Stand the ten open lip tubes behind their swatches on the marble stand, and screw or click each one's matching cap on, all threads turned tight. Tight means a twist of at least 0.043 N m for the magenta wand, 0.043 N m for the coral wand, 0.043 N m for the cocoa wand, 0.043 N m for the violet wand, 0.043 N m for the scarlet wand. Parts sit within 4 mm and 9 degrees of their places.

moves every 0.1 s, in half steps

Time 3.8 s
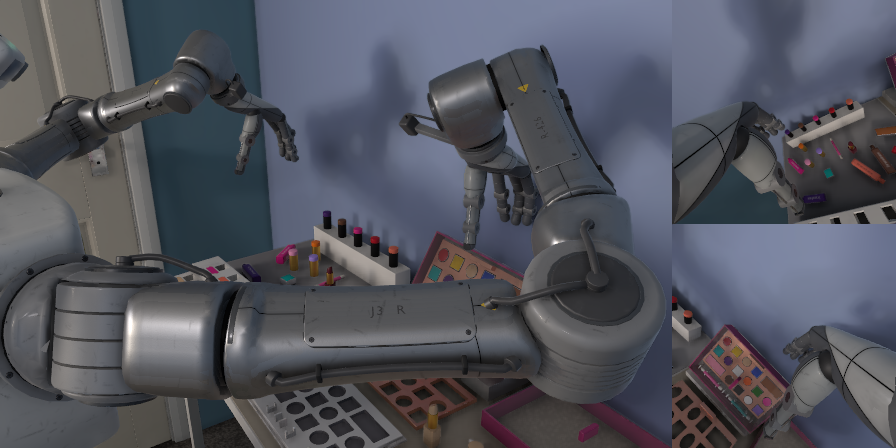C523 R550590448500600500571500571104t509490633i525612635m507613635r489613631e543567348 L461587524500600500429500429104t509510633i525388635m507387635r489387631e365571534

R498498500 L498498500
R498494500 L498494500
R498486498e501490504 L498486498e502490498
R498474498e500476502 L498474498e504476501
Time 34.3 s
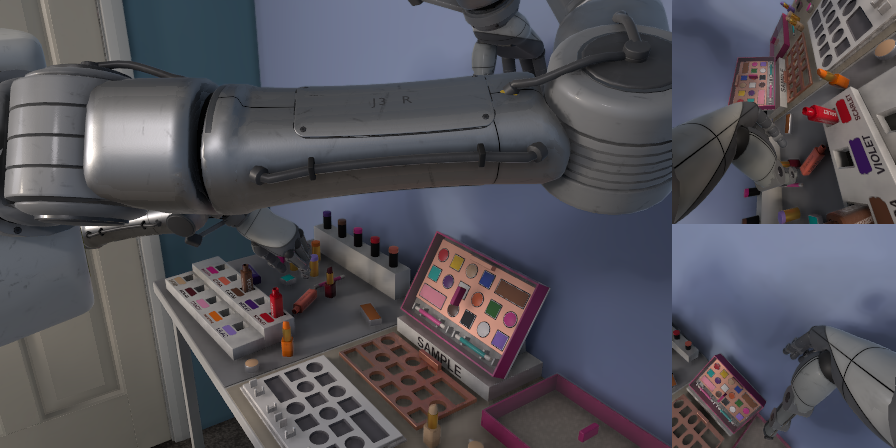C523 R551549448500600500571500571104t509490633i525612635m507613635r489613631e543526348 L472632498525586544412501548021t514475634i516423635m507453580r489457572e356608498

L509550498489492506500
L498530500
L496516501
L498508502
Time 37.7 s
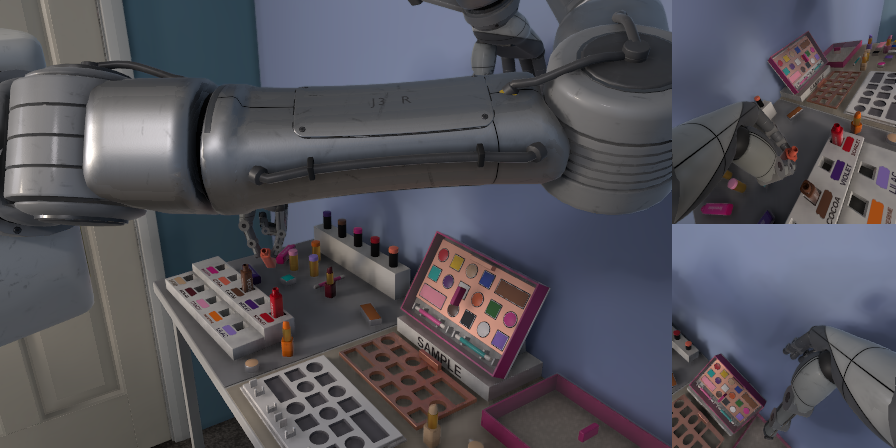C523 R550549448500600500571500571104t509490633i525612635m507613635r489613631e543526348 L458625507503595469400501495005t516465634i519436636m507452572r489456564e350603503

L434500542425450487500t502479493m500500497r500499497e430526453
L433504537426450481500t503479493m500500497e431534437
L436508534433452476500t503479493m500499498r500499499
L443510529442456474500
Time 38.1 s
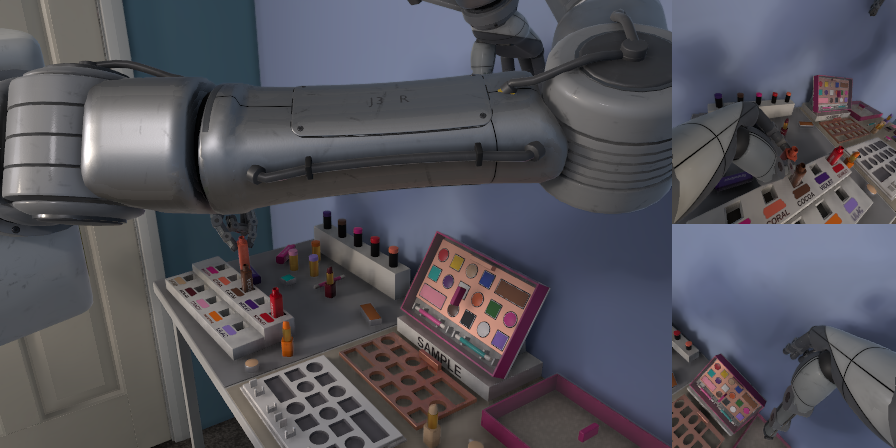C523 R550549448500600500571500571104t509490633i525612635m507613635r489613631e543526348 L446624514533563430409501458005t516465634i519436636m507452569r489455561e335610490

L457510520460468478500t503479493m500499499r500498499
L476510509477480485500
L489508502489490492500
L498506500
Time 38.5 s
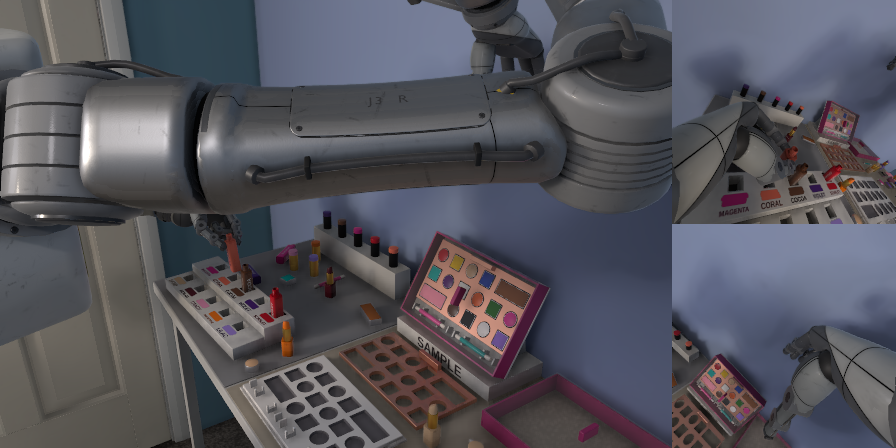C523 R550549448500600500571500571104t509490633i525612635m507613635r489613631e543526348 L440626517553542426418500442005t516465634i519436636m507451568r489453560e330615479

hold
L498500498
hold
hold
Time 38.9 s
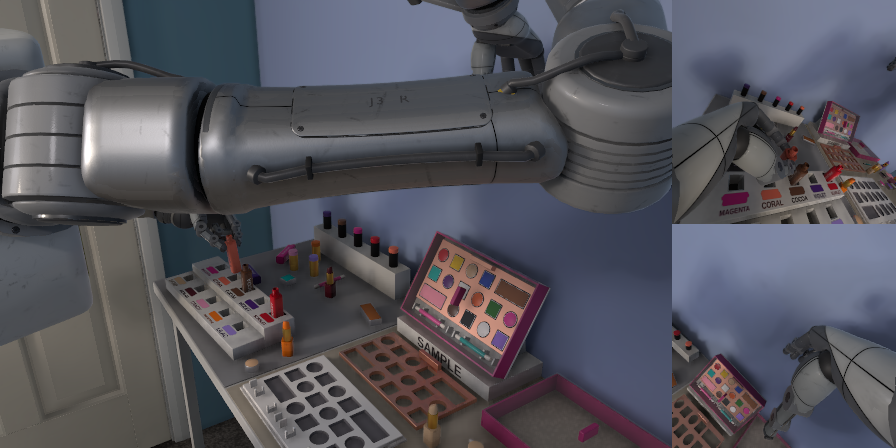C523 R550549448500600500571500571104t509490633i525612635m507613635r489613631e543526348 L440626517553542426418501442005t516465634i519436636m507451568r489453560e330615479

hold
hold
L500498498
hold
L500498498
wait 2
L498504498498494500500
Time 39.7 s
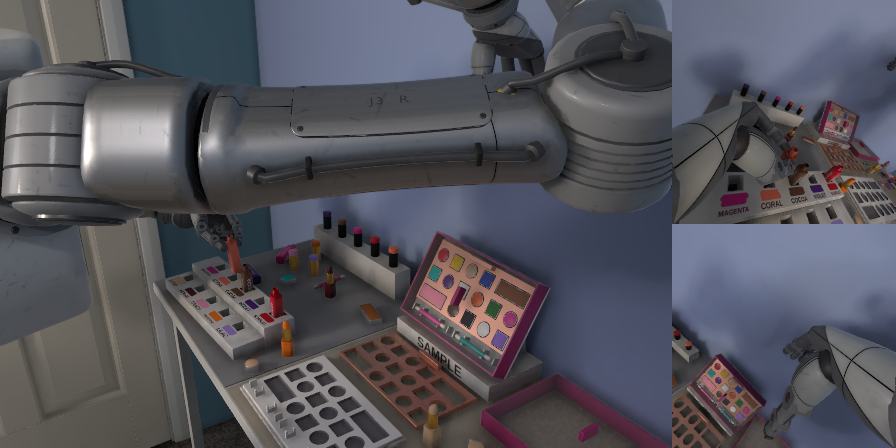C523 R550549448500600500571500571104t509490633i525612635m507613635r489613631e543526348 L441626517553542426419500442005t516465634i519436636m507451568r489453560e330615479

L496510497498488498500
L496516497t506479493
L498516498500496498500t506479493
L498520500t506479493
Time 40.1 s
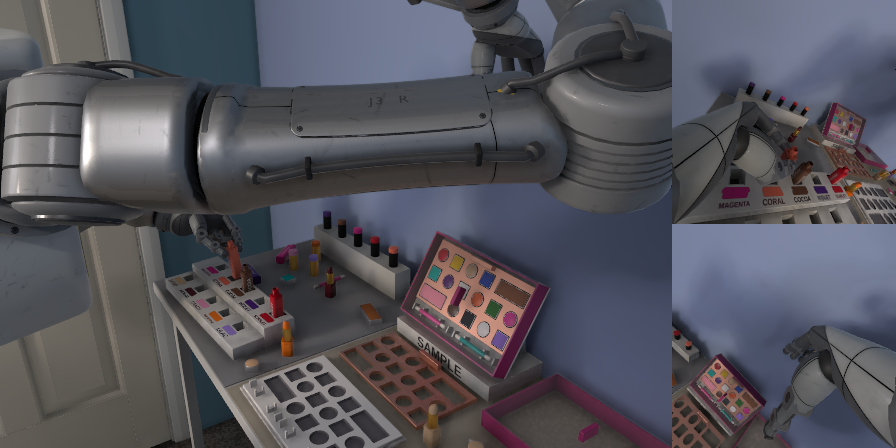C523 R550549448500600500571500571104t509490633i525612635m507613635r489613631e543526348 L440630517557541429422501437005t516465634i519436636m507451568r489453560e329617475

L498522500t506479493
L498524498t506479493
L500526498t506479493
Lt506479493
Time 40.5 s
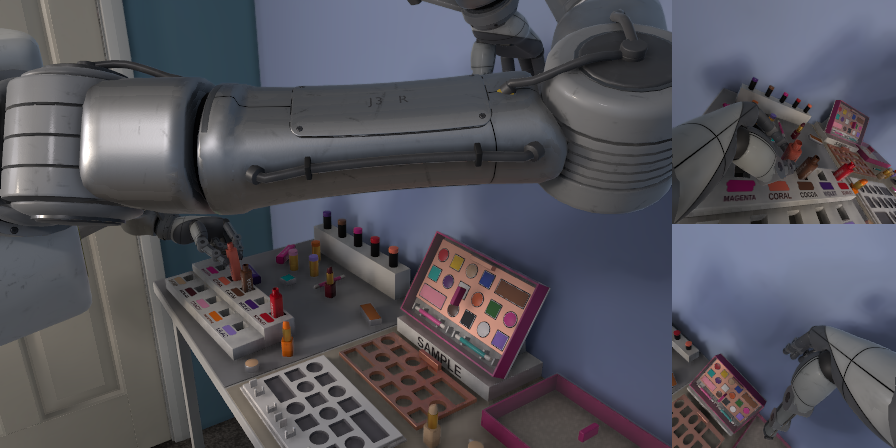C523 R550549448500600500571500571104t509490633i525612635m507613635r489613631e543526348 L440634517558541429422501437005t516465634i519436636m507451568r489453560e330618474

L498506498t506479493
Lt507479493
Lt507479493
L499504496t507479493
L499494496t507479493
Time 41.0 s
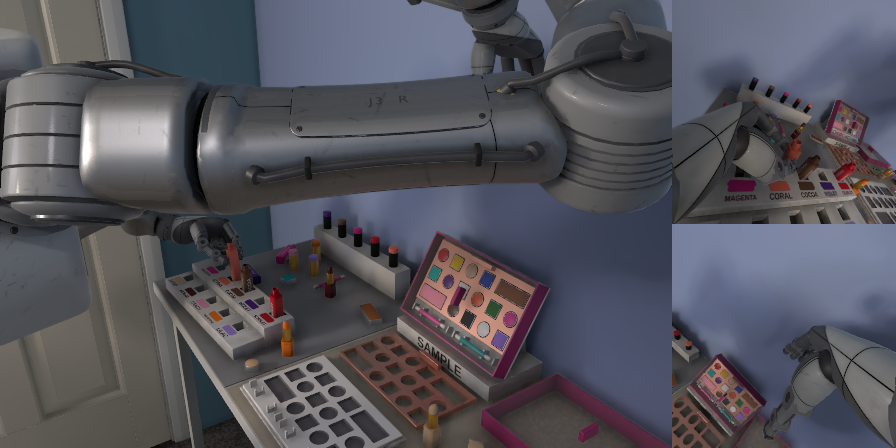C523 R550549448500600500571500571104t509490633i525612635m507613635r489613631e543526348 L440634517558541429422501437005t516465634i519436636m507451568r489453560e330618474

L499486496502500502500t507479493
L498482498511500508500t507479493
L498482498520500514500t508479493
L498486498522500515500t508479493
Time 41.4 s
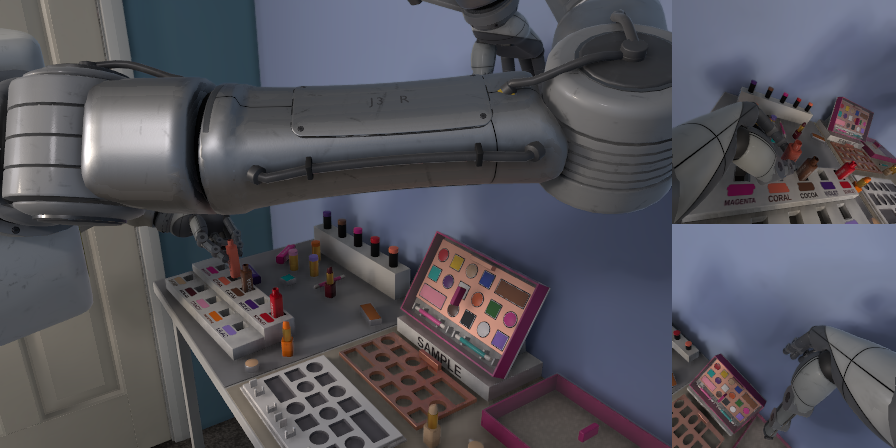C523 R550549448500600500571500571104t509490633i525612635m507613635r489613631e543526348 L440632517556547431422501437005t516465634i519436636m507451568r489453560e328616476

L498492500518498512500t508479493
L498496498511500508500t508479493
L498498498504500503500t508479493
Lt508479493
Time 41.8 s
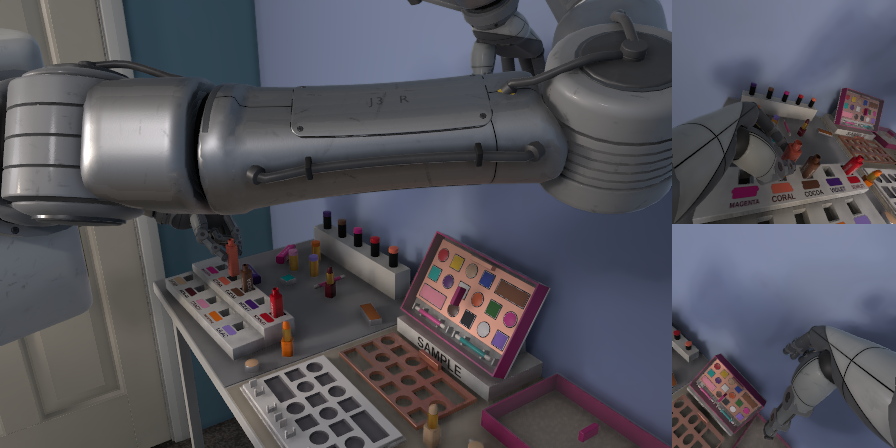C523 R550549448500600500571500571104t509490633i525612635m507613635r489613631e543526348 L440631517552558437422502437005t516465634i519436636m507451568r489453560e327615477

Lt508479493
Lt509479493
L498500500500498500500t509479493
L498502500498496500500t509479493
L498508500t509479493
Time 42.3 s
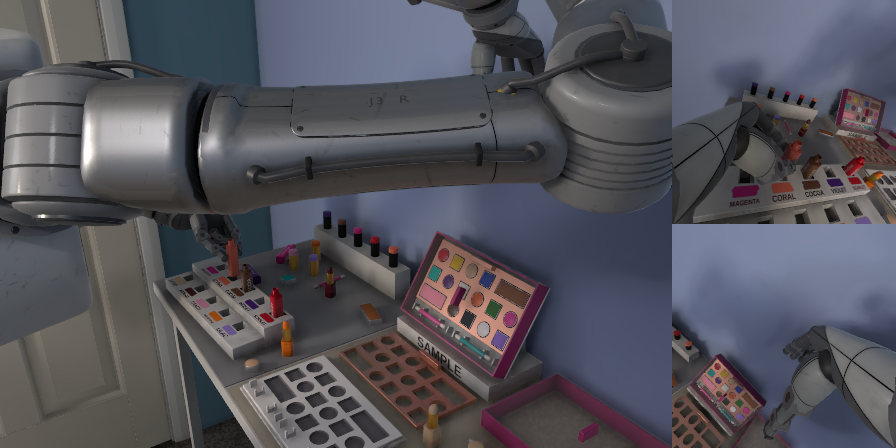C523 R550549448500600500571500571104t509490633i525612635m507613635r489613631e543526348 L440631517553558438423501436005t516465634i519436636m507451568r489453560e327615476

L498514500t509479492
L498518498t509479492
L498522498500500498500t509479493
L500522498t510479493
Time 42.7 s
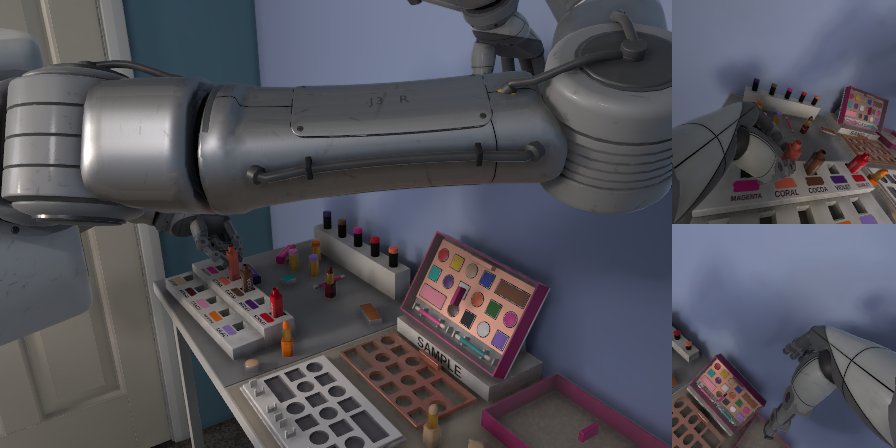C523 R550549448500600500571500571104t509490633i525612635m507613635r489613631e543526348 L440636518554557438424502436005t516465634i519436636m507451568r489453560e327616475

L500520498t510479493
L498510500t510479493
Lt510479493
L498500500t510479493
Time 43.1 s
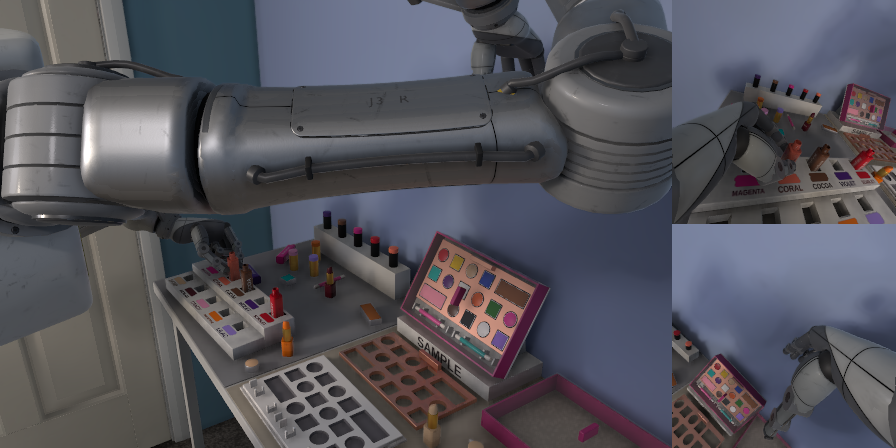C523 R550549448500600500571500571104t509490633i525612635m507613635r489613631e543526348 L440639518554557438424502436005t516465634i519436636m507451568r489453560e328617474

Lt510479493
Lt508484495i501516494
L498502498500498500500t503494499i500506499
L498506498500496500500t500501500i500499500
hold
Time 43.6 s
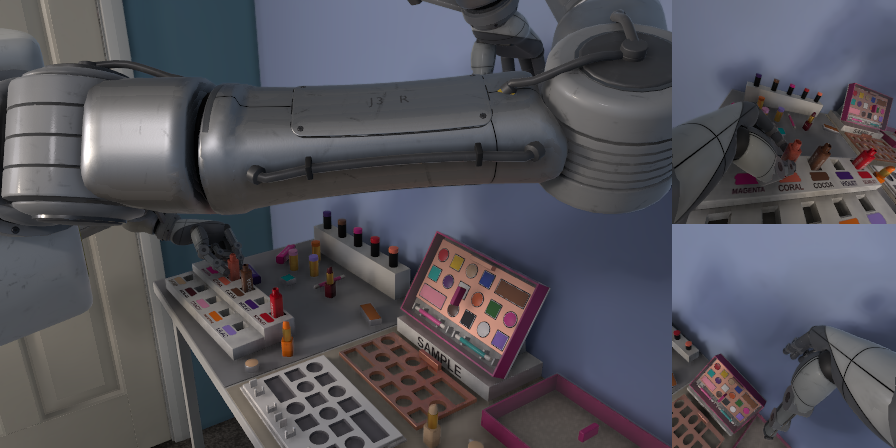C523 R550549448500600500571500571104t509490633i525612635m507613635r489613631e543526348 L440639517554557438424502435006t516466634i518435636m507451568r489453560e328617473

Lt500501500
Li500499500
Lt500502500i500497500
Lt499506499i499492499m500501504r500501503
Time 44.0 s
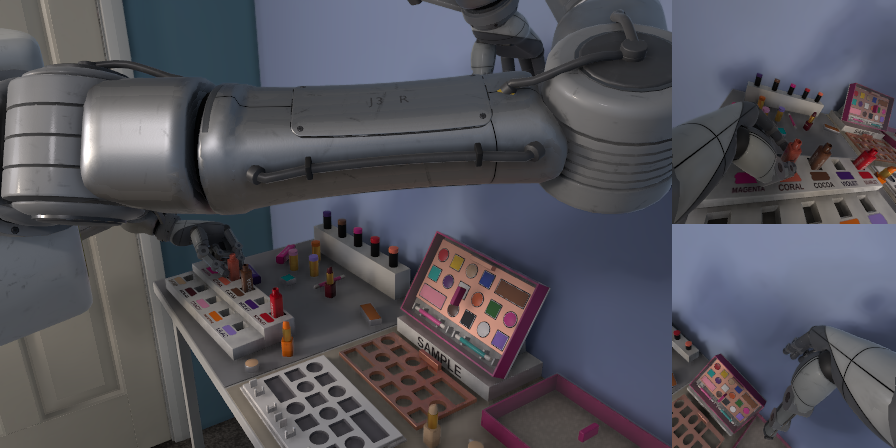C523 R550549448500600500571500571104t509490633i525612635m507613635r489613631e543526348 L440640517555557439425502434009t516468634i519434636m507451568r489453560e328617473

Lt499509499i499490499m500502507r500503507
Lt499506500i498493500m500502508r500503507
L498496500m500501508r500502507
L498480500500502500500r500501505e507500506
